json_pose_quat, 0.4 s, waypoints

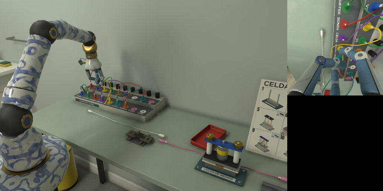R 599 153 160, 5 -1 -100, 90 -44 5, 24, tips 0 21 119, 16 10 146, -17 10 147. Base. Camera -262 -752 626, 75 52 -41, 55 -83 -5
{"arm": {"position": [0.599, 0.153, 0.160], "rotation": [0.017, 0.847, 0.530, 0.017], "gripper": 0.024, "thumb": [0.000, 0.021, 0.119], "index": [0.016, 0.010, 0.146], "middle": [-0.017, 0.010, 0.147]}, "base": [0.000, 0.000, 0.000]}

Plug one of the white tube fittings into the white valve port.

{"arm": {"position": [0.565, 0.138, 0.139], "rotation": [-0.048, 0.944, 0.327, -0.011], "index": [0.016, 0.009, 0.146]}}
